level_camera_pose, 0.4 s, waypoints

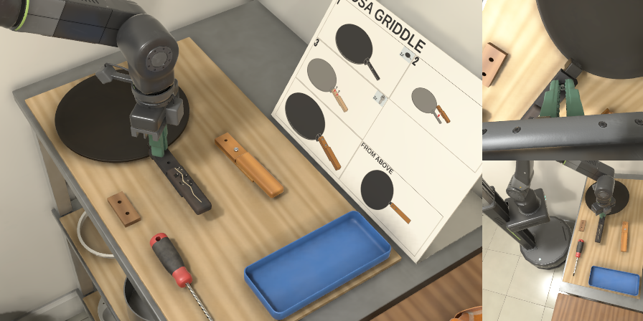R -145 935 904, -1 100 0, 27 0 96, 8. Camera 996, 0 73 68, 100 0 0
R464734476499600500527500596008

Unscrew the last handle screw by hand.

R464734476500600500465500594018
